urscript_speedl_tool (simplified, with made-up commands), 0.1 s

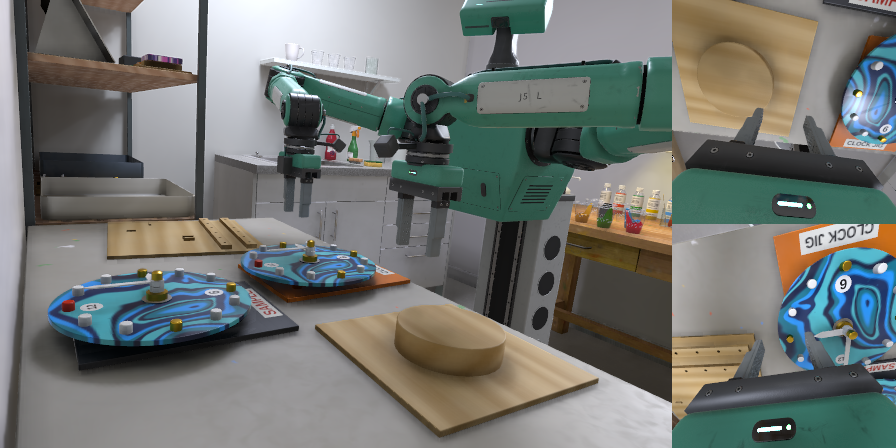R -74 172 1004, 0 100 -1, 55 -1 -84, 60. L 137 156 690, 0 100 0, -50 0 86, 60. Base. Camera 292, 2 19 98, 100 -8 0

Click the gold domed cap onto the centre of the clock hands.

right: speedl(in_tool([0.052, -0.210, -0.024, 0.00, 0.00, 0.00]), a=5)
right: rq_move(115)
left: speedl(in_tool([0.000, 0.000, 0.000, 0.00, 0.00, 0.00]), a=5)
left: rq_move(115)
set_base([0.000, 0.000, 0.00])
